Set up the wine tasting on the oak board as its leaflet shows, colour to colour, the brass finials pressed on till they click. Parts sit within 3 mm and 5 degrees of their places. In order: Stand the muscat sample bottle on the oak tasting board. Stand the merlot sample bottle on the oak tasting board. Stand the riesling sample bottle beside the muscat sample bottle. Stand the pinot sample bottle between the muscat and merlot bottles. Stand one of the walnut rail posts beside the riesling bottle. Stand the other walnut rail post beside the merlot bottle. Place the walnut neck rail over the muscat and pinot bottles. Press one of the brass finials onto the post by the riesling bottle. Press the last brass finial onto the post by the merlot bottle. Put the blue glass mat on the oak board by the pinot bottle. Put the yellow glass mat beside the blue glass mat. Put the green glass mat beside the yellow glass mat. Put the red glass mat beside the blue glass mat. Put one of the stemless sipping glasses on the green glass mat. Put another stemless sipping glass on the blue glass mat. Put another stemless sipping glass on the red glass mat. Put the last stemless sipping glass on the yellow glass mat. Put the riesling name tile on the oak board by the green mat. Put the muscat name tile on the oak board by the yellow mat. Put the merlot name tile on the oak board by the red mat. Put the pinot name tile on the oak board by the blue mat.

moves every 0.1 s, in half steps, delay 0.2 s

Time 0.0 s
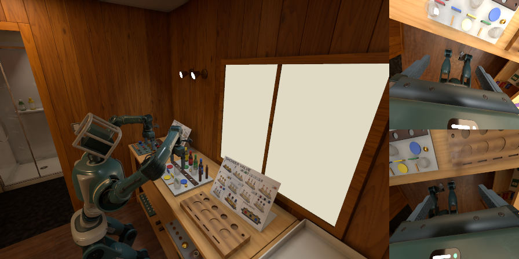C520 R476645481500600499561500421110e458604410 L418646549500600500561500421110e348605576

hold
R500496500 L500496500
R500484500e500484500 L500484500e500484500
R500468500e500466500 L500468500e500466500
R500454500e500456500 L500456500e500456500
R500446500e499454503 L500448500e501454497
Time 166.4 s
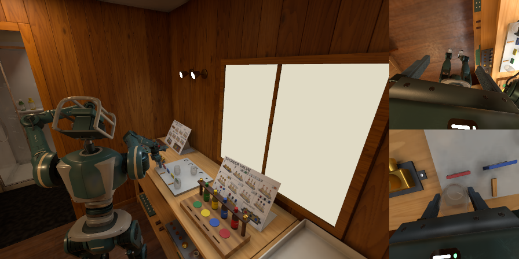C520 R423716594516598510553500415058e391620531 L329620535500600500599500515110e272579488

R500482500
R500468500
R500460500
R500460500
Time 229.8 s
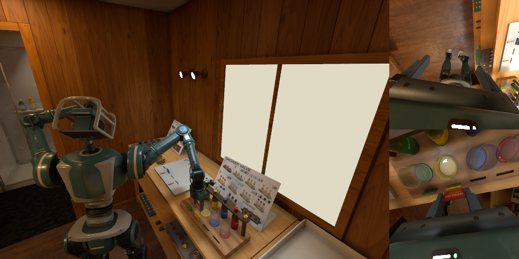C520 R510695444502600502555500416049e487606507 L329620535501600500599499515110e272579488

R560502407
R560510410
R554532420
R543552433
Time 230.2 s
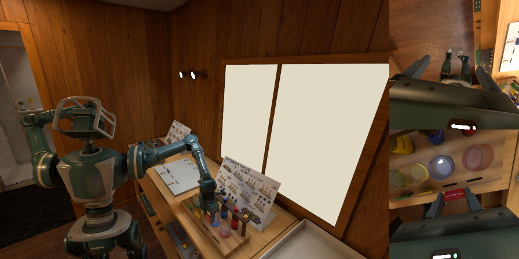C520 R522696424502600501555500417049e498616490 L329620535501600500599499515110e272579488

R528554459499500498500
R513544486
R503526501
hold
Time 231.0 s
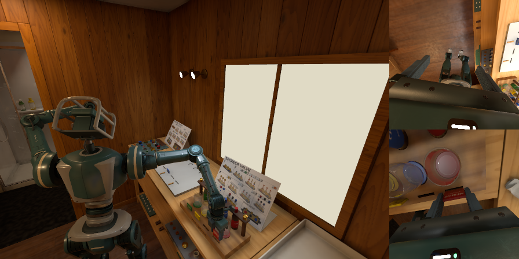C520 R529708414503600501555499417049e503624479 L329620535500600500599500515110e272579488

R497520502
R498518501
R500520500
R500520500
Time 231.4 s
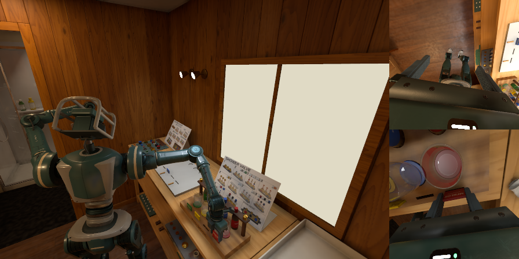C520 R528712414502600500555499417049e503624478 L329620535500600500599500515110e272579488

R501512502
hold
hold
hold
R500502500500500500515
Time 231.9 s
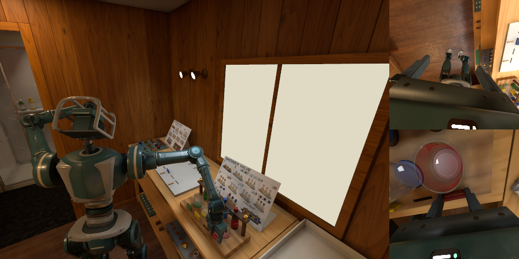C520 R528714414502600500556499417049e503625477 L329620535500600500599500515110e272579488

hold
hold
hold
R500490500
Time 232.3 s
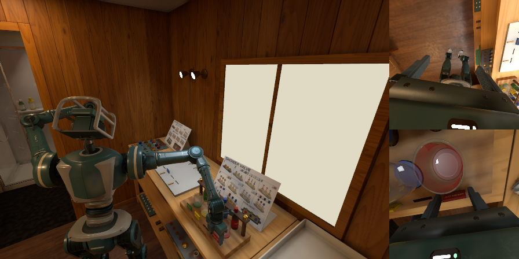C520 R528715414502600500556499417064e503625477 L329620536500600500599500515110e272579488

R500472500
R495448507
R486424519
R471422539
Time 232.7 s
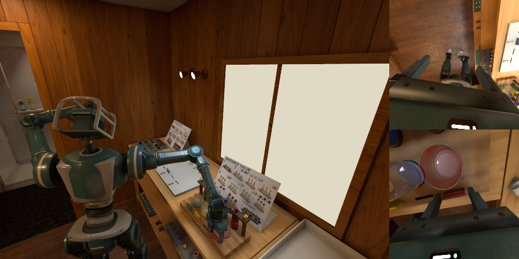C520 R528709415502600500555499417064e502623480 L329620535500600500599500515110e272579488

R455444564
R444470581
R438492587
R437506588
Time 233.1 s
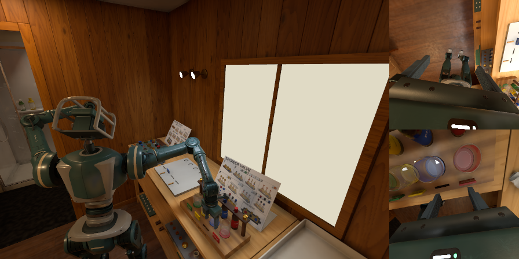C520 R519696427503600500555499417064e496613494 L329620535500600500599500515110e272579488

R438510590501502502500
R438508590
R435508589
R435508589
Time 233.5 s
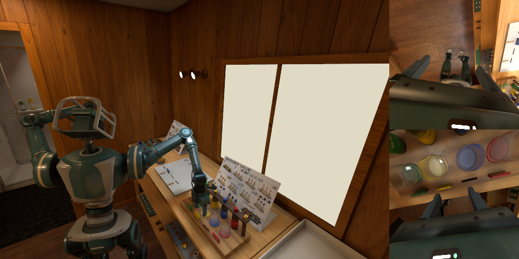C520 R506697447502600500555499416064e484604509 L329620535500600500599500515110e272579488

R438508590502500499500
R438506590
R438506590501502502500
R440508590e414464530
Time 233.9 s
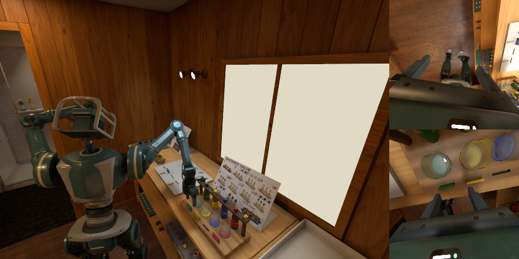C520 R492699467503600501555499416064e468596520 L329620536500600500599500515110e272579488

R443508591e414466523
R445506595e409470518
R448506595e411474513
R451508596e418476505
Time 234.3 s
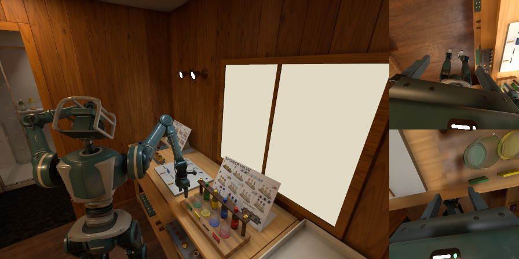C520 R480701487503600500554499416064e448589526 L329620535500600500599500515110e272579488

R454508599503502501500
R457506599
R458506601
R461508602
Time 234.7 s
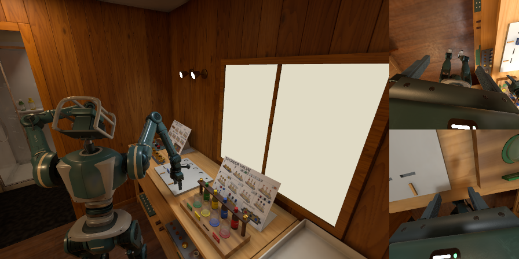C520 R470703508503600501553499415064e431585527 L329620535500600500599500515110e272579488

R463508603e422524509
R462506601e413540512
R460506600
R462508601501502502500
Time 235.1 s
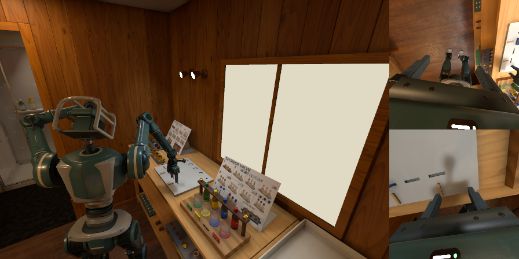C520 R462704531504600501554499416064e414589528 L329620536500600500599500515110e272579488

R463508603
R463508603
R462506601
R463508598e483542510
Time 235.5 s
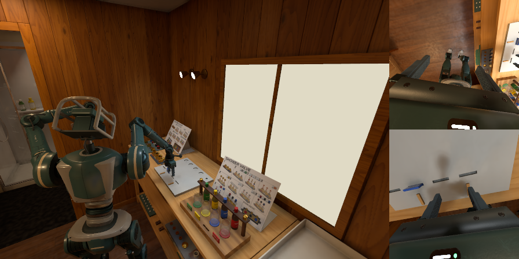C520 R454706553503600502553500415064e403598530 L329620536500600500599500515110e272579488

R463514598e493544513
R471518583500502500500e499546514
R482522554e504536511
R491520525
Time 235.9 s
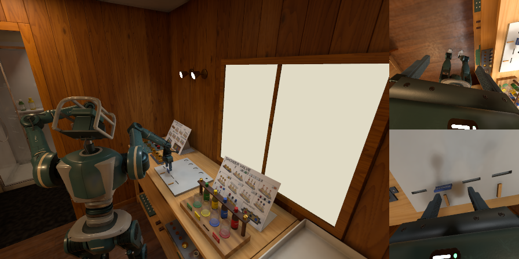C520 R447709574503600501552499415064e400608532 L329620536500600500599500515110e272579488

R496510509
R499502503
hold
hold
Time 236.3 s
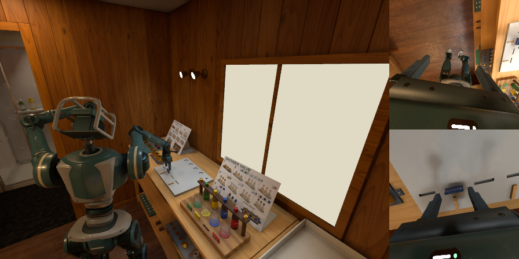C520 R446712577503600502552500415064e401611533 L329620535500600500599500515110e272579488

R500518500
R498534501500498500500
R497540499
R498532501
R500518500
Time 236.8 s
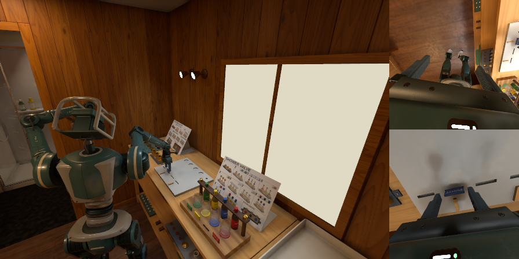C520 R445716577503600502553500415064e401615534 L329620535500600500599500515110e272579488

R500506500
hold
hold
R500500500500500500460
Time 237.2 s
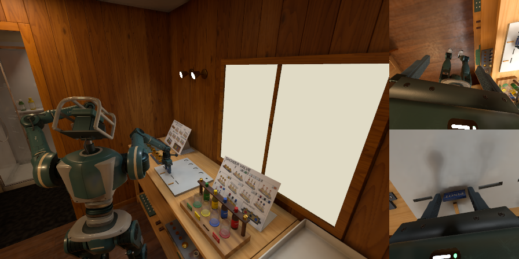C520 R445720577503600502553500415064e402617535 L329620535500600500599500515110e272579488

R500500500500500500460
R500500500500500500460
R500500500500500500460
R500498500500500500490
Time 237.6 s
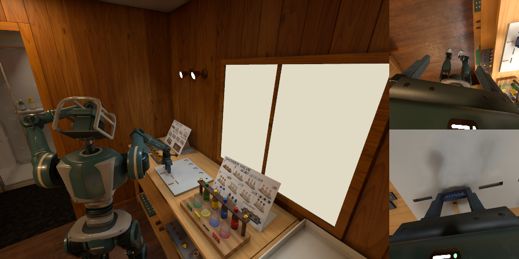C520 R445720577503600502553500415049e402617535 L329620535500600500599500515110e272579488

R500490500500500500490
R500478500500500500490
R500460500
R500448500e491462489
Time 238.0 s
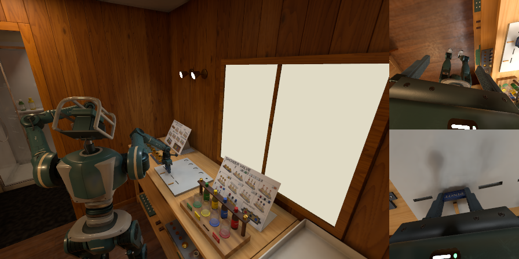C520 R445718578503600502553500415049e401616534 L329620536500600500599500515110e272579488

R502456499e495468491
R502472499e496480493
R500486500
hold
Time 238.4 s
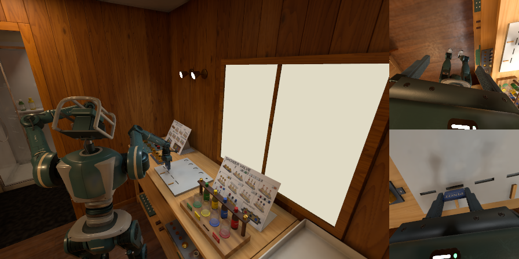C520 R445709577503600502553500415049e400610533 L329620535500600500599500515110e272579488

hold
hold
R506498485
R512494464
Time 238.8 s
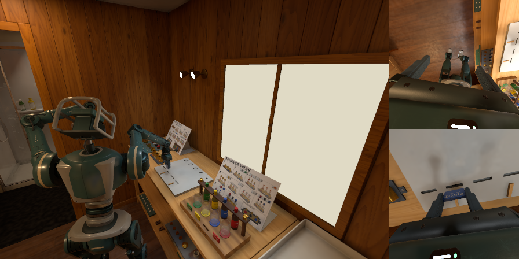C520 R445708577503600502553500415049e400609533 L329620535500600500599500515110e272579488

R522490437
R530486415e506452485
R532484402e515446485
R533484399e520450487
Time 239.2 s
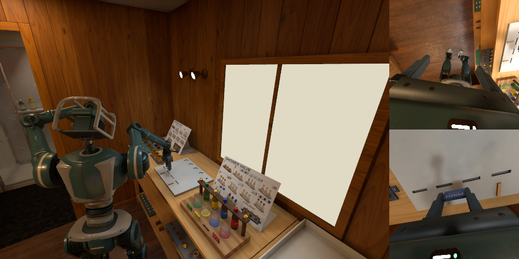C520 R450706564503600502553500415049e400602530 L329620536500600500599500515110e272579488

R534486401e525454488
R534486401e533456489
R534486401500498500500
R534484401
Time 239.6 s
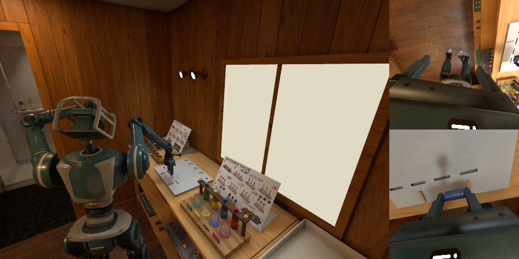C520 R456703542503600502553500415049e406592527 L329620536500600500599500515110e272579488

R536484400
R536486400e557468491
R539486401e564474492
R540488402e568482494
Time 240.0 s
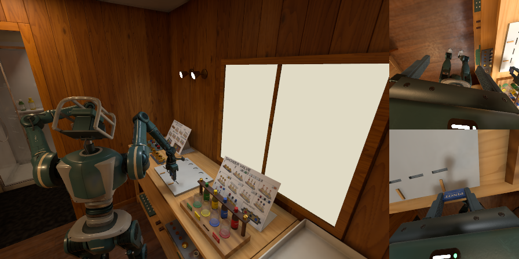C520 R464699520503600502554500416049e417584525 L329620536501600500599499515110e272579488

R542490403499498498500e573492496
R545492404
R549494404
R553496406
